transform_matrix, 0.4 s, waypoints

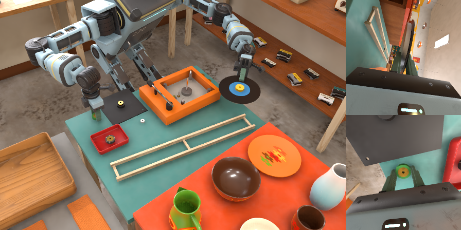R 362 -564 13, 0 0 -100, 97 -24 0, 38. L 765 -73 132, 43 -90 -1, 1 0 100, 13. Camera 1231 -1097 1030, -44 54 -72, 75 66 3
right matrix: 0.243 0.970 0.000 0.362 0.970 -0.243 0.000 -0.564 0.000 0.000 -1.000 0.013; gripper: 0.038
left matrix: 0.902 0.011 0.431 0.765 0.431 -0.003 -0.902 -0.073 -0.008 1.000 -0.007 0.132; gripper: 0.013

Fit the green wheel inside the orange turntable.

right matrix: 0.243 0.970 0.001 0.379 0.970 -0.243 0.000 -0.534 0.000 0.001 -1.000 0.049; gripper: 0.000
left matrix: 0.902 0.005 0.431 0.764 0.431 0.008 -0.902 -0.073 -0.008 1.000 0.004 0.134; gripper: 0.000
